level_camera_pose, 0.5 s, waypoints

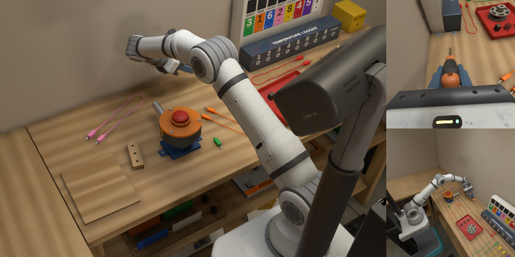R 5 988 1281, 67 61 41, 52 0 -85, 32. Base. Camera 1920, 2 71 71, 100 -2 0
R501747570567561541552500415032 B500500500

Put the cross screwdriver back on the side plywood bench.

R496762567567562541552500415028
